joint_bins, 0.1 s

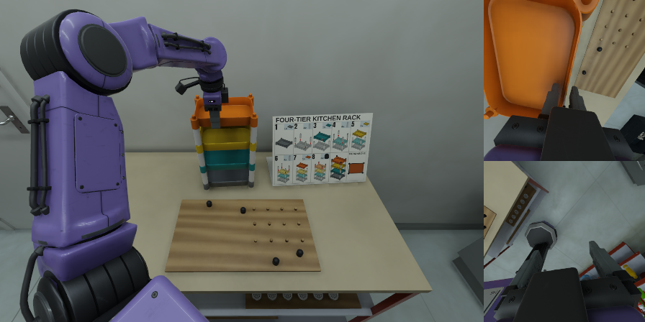R joints 165 -15 -52 100 52 -99 -23, 373 -454 474, 0 0 -100, 0 -100 0, 94. L joints 152 27 -9 77 -1 -77 -41, 540 486 339, 6 5 -100, -75 -66 -8, 24. Torso joints 833. Base. Head 38 44. Camera 116 50 734, 57 44 -69, 61 -79 0

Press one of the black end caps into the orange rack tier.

128 128 128 128 128 128 128 255 128 128 128 127 128 127 128 65 128 128 128 128 128 128
